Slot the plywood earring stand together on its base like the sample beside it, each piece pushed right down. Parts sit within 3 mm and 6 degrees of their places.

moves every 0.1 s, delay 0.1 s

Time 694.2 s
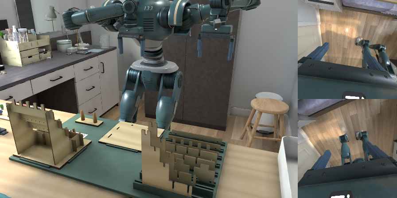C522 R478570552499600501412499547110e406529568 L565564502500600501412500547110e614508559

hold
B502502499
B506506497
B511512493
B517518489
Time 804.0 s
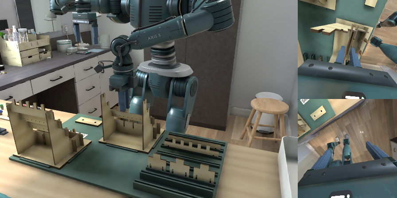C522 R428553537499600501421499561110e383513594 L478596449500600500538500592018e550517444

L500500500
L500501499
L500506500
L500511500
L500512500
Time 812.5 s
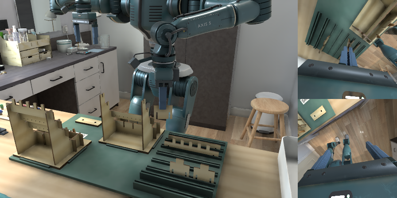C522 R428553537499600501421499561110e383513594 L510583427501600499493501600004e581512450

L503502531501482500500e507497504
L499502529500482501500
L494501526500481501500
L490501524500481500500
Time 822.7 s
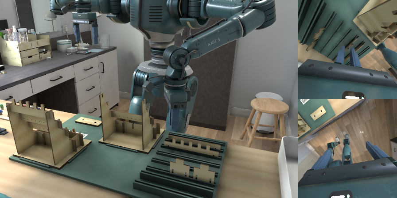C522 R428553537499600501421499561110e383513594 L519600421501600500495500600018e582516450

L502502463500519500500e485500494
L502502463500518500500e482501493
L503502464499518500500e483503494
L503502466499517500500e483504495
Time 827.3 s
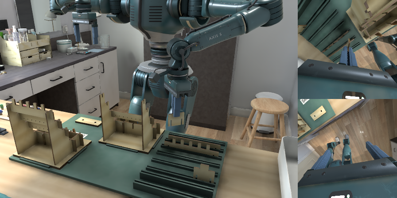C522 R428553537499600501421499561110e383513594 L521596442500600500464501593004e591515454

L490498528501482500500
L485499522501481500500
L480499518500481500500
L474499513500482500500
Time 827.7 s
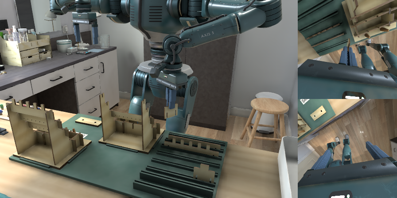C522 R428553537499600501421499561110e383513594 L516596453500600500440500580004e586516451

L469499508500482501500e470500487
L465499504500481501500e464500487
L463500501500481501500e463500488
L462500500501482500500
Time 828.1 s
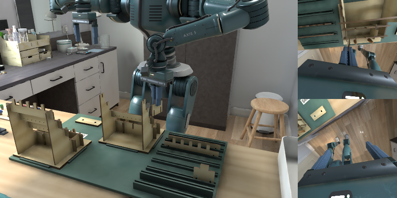C522 R428553537499600501421499561110e383514594 L502595457500600499420500560004e570516446

L464499499501484500500
L472503499500487501500
L481507500499491501500
L491511500500495500500
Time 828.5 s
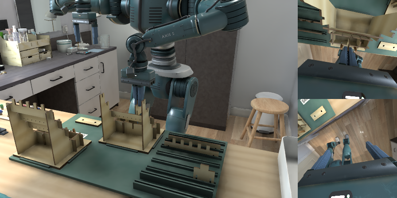C522 R428553537499600501421499561110e383514594 L488596457500600500408500540004e558518444

L497512499
L500508500
L500503500
hold
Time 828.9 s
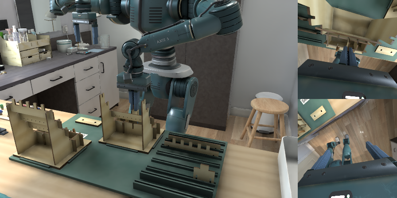C522 R428553537499600501421499561110e383514594 L486600457500600500407500538004e556519444

hold
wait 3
L501501500499500500500
L501503499
hold
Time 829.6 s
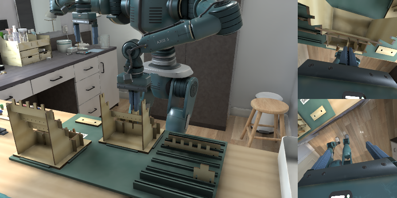C522 R428553537499600501421499561110e383514594 L486601456500600499407500538004e556520444

L500503500
L500506500
L500508500
L500509500
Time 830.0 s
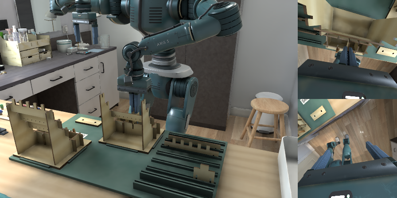C522 R428553537499600501421499561110e383514594 L486603456500600499407500538004e556521444

L500509500
L500510500
L500512500
L501512500
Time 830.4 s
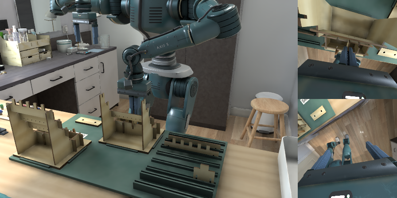C522 R428553537499600501421499561110e383514594 L486606456500600499407500538004e555523444

L501511500
L501511500
L500510500
L501509500
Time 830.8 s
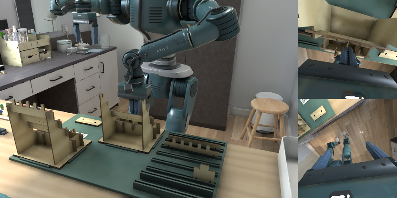C522 R428552537499600501421499561110e383514594 L486609456500600499407500538004e554524444

hold
hold
hold
Re500495502 L501506500e497499501
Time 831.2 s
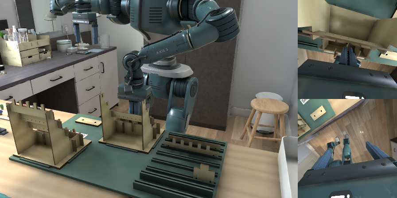C522 R428553537499600501421499561110e383514594 L486610456500600499408500538004e554525444

L501510500
L501512500
L501512500
L501510500
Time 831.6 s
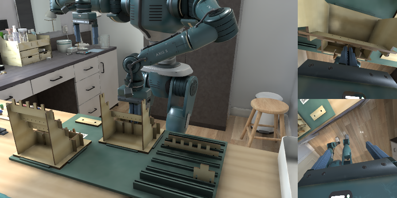C522 R428553537499600501421499561110e383513594 L486613456500600499408500538004e553525445

L501509500
hold
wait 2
L502503500
L502501500500500499514
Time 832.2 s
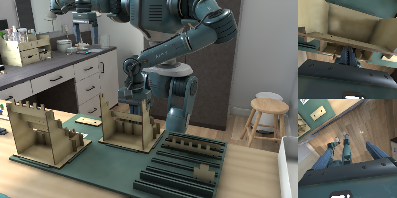C522 R428553537499600501421499561110e383513594 L486614456500600499407500538004e553526445

L501500500
hold
L500499500
hold
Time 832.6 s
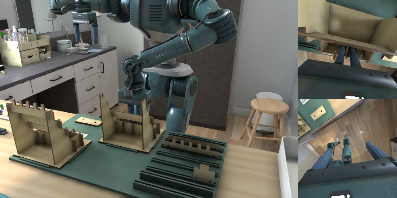C522 R428553537499600501421499561110e383512594 L486614456500600499407501538018e553526445

hold
hold
L500492500
L500482500
L502473500
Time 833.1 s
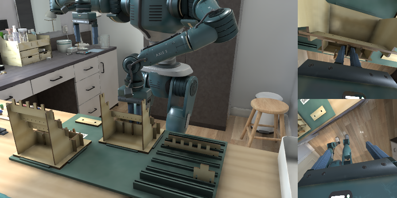C522 R428553537499600501421499561110e383512594 L486610456500600499408501538018e554524444

L505469499500502500500
L512475497501507500500e516485500
L521485494501511500500e523486501
L529493491500515500500
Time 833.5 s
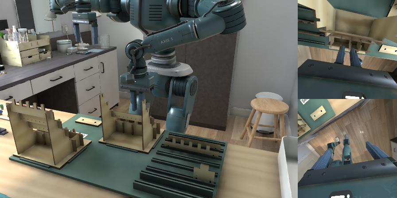C522 R428553537499600501421499561110e383513594 L492599455500600499411500546018e562517444

L533498490500517500500
L533500488500518500500
L532501486500519499500
L529501483500519499500
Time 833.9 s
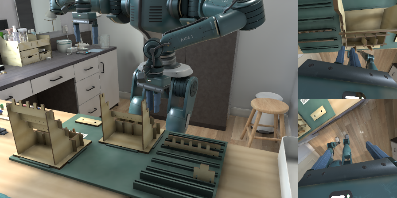C522 R428552537499600501421499561110e383513594 L506599449500600499428500569018e577516448

L527501480500518499500
L524501476500518500500e518495508
L520502473500518500500
L516502470500518500500
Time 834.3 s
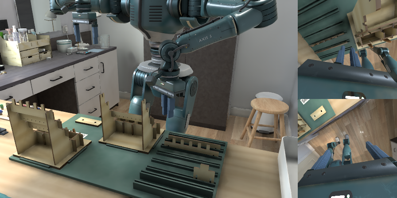C522 R428552537499600501421499561110e383512594 L517599439500600500449500586018e585514451

L515502468500519499500
L514501466500519500500
L513501465500518500500
L513501465499518500500
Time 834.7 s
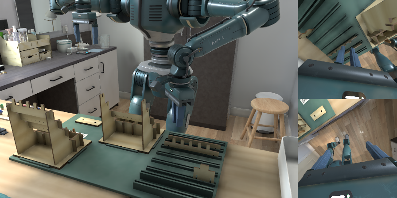C522 R428553537499600501421499561110e383513594 L523600424500600500475500597018e587515452

L513502465499519500500
L513502466500519500500
L512502465500519500500
L512502465499519500500e488500494
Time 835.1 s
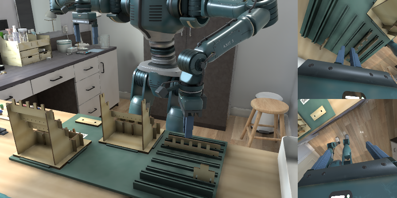C522 R428553537499600501421499561110e383513594 L529601408500600500503500600018e584516451

L513502466499519499500
L512501466499518500500
L512502468500517500500
L510504475500514500500
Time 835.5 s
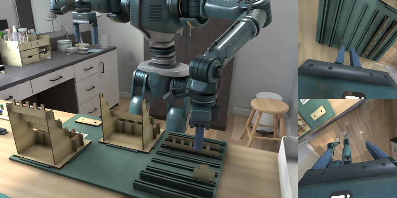C522 R428553537499600501421499561110e383513594 L534602394500600500530500595018e578517448

L507507483499510500500
L503511491499505500500
L501513496
L500509499
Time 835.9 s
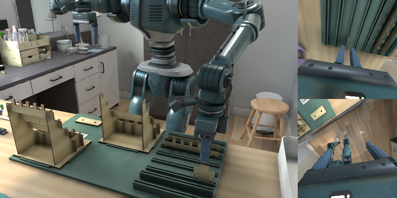C522 R428553537499600501421499561110e383513594 L536606389500600500539500592018e573521447

L500503500
hold
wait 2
L500505500
L500511500501499500500
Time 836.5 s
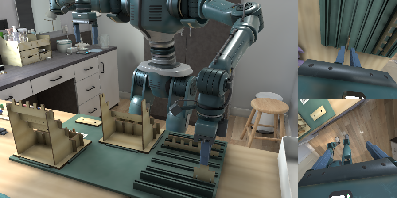C522 R428553537499600501421499561110e383513594 L536607389500600499539501592018e573521447

L500516500
L500518500
L500515500
L500510500
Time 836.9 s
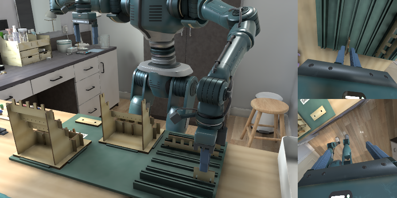C522 R428553537499600501421499561110e383513594 L536614389500600501538499592018e570526447

hold
L500501500
L500500500500500500483
hold
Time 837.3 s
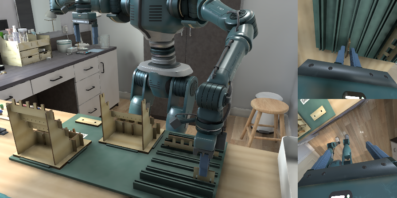C522 R428553537499600501421499561110e383513594 L536616389500600500538500592017e569526447

hold
hold
hold
hold
L500492500
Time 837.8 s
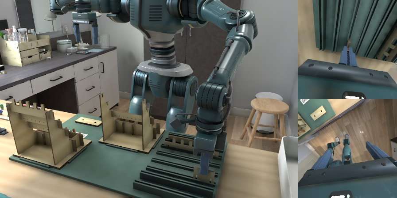C522 R428553537499600501421499561110e383513594 L536616389500600500538500592003e569526447

L500482500e507488500
L500473502500499500500e511481501
L499468505500498500500
L495473512500494500500
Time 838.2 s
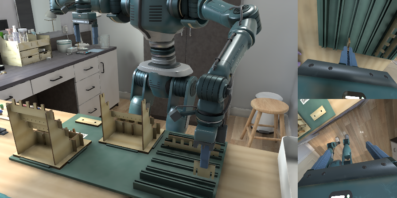C522 R428552537499600501421499561110e383512594 L536607389500600500537500593003e574519447

L492483521500489500500
L490491529500485500500
L488495534501483500500
L486497535501482500500
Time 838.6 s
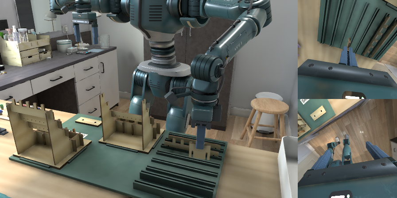C522 R428553537499600501421499561110e383513594 L532600400500600499520501598003e582516450

L486497535500481500500
L487498536500481500500
L487498536501482500500
L486497536501482500500e503496501
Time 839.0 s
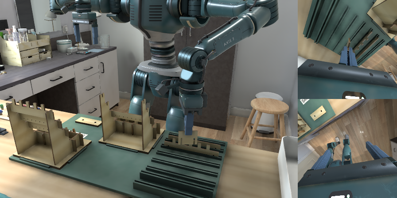C522 R428553537499600501421499561110e383513594 L526599416500600499492501600003e586515452

L486497535500481500500e503494501
L487498535500481500500
L487498536501481500500
L486497536501481500500
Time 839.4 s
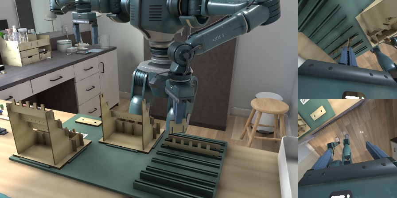C522 R428553537499600501421499561110e383513594 L520597431500600499464501593003e587513452

L486497536500482500500
L487498535500482500500
L487498535500481500500
L486498534501481501500
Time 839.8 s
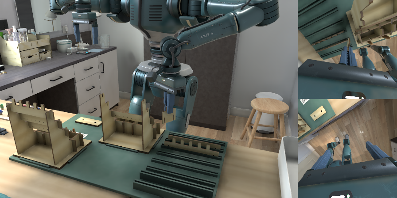C522 R428553537499600501421499561110e383513594 L515596447500600499440501580003e584514451

L484498530501481501500
L481498520500482500500e480498491
L478498509500482500500
L474499496500482500500
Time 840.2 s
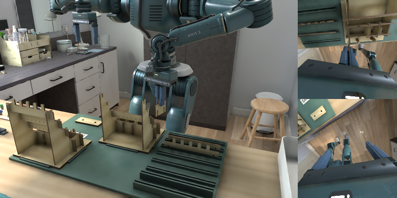C522 R428552537499600501421499561110e383512594 L507595458500600499420500560003e576514447

L473500488501483500500
L478503487501487501500
L485506490500491501500
L492510494499495500500
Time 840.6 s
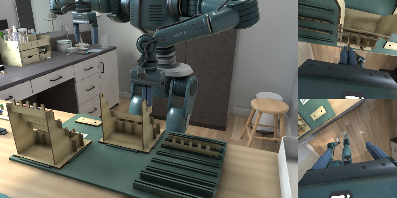C522 R428553537499600501421499561110e383513594 L496596454500600500409500541003e567516445

L497512497
L500509500
hold
L500500500
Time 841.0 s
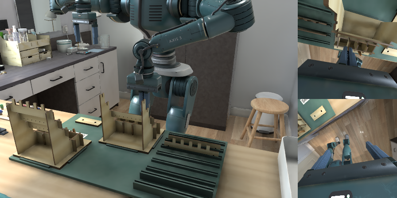C522 R428553537499600501421499561110e383512594 L495600453500600499407500538003e565518445

hold
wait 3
L500501500
L500503500
L500504500
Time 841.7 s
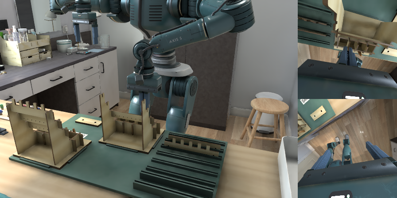C522 R428553537499600501421499561110e383513594 L495601453500600499407500538003e565518445

L500503500
L500505500
L500508500
L500510500
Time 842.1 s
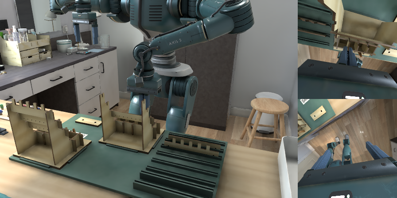C522 R428553537499600501421499561110e383513594 L495603453500600499407500538003e564519445

L500510500
L500510500
L501511500
L501512500
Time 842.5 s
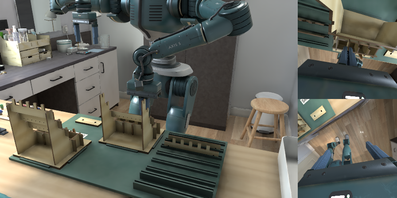C522 R428553537499600501421499561110e383512594 L495606453500600499407500538003e564521445

L501512500
L501511500
L501510500
L501509500
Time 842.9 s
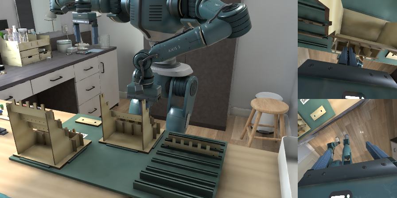C522 R428552537499600501421499561110e383512594 L495608453500600499407500538003e563522445

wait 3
L501508501
L502508501
L502507502
Le499500500
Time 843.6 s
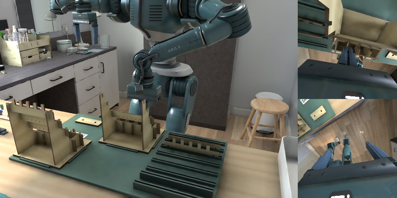C522 R428553537499600501421499561110e383513594 L495608453500600499407500538003e563522445

L502506502
L502507501
L501507500
hold
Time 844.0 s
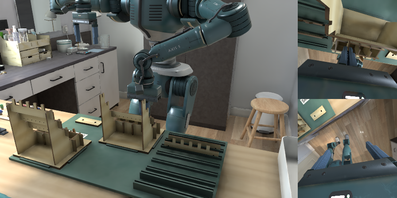C522 R428553537499600501421499561110e383512594 L495608453500600499407500538003e563521445

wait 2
L502507501
L502507502
hold
L502507503
L502505503501500500500
